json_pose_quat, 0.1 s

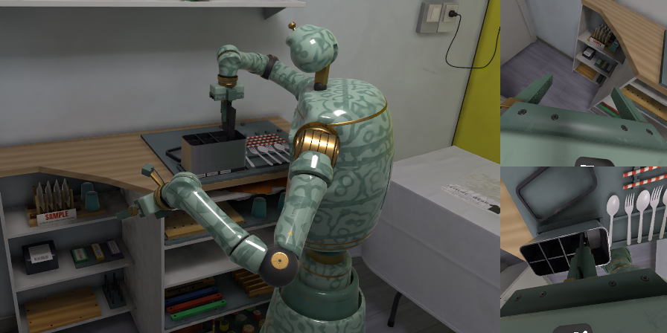R 404 -217 192, 0 0 -100, -80 -60 0, 2. L 535 299 92, 71 -41 -57, -49 -87 1, 110. Base. Camera 103 1429 782, 11 -90 -42, -99 -15 7
{"right": {"position": [0.404, -0.217, 0.192], "rotation": [0.001, 0.894, -0.447, 0.003], "gripper": 0.002}, "left": {"position": [0.535, 0.299, 0.092], "rotation": [0.122, 0.856, -0.224, 0.449], "gripper": 0.110}, "base": [0.000, 0.000, 0.000]}

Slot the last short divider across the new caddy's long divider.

{"right": {"position": [0.404, -0.217, 0.176], "rotation": [-0.003, 0.896, -0.443, 0.001], "gripper": 0.000}}
